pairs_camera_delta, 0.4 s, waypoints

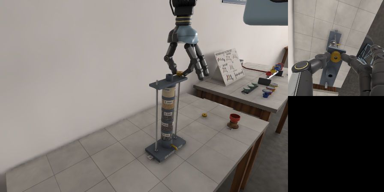R 154 -108 686, 3 92 40, 80 22 -56, 24, tips 0 -25 175, 30 99 175, 0 22 178, -30 100 175. Base. Camera 568, -2 -91 -42

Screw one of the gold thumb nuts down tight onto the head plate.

position x=+0 y=-1 z=-1 rotation rx=+0.0 ry=+5.0 rz=+2.3 grip=-15 thumb thumb_x=+0 thumb_y=+11 thumb_z=-3 index index_x=+0 index_y=+0 index_z=+0 middle middle_x=+0 middle_y=-17 middle_z=-6 ring ring_x=+0 ring_y=+0 ring_z=+0 | base forward=+0 left=+0 turn_left=+0.0
